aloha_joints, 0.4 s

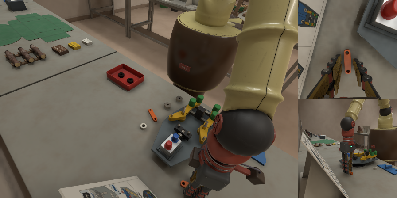R joints -25 49 29 61 0 40 97, 670 297 28, 0 0 -100, -95 -31 0, 29. Torso joints 273. Base. Camera 888 255 504, -60 -39 -70, -61 79 8
[-0.433, 0.860, 0.501, 1.068, 0.000, 0.707, 1.693, 0.22, 0.273, 0.000, 0.000, 0.000]

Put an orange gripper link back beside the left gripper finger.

[-0.431, 0.862, 0.506, 1.070, 0.004, 0.692, 1.688, 0.06, 0.273, 0.000, 0.000, 0.000]
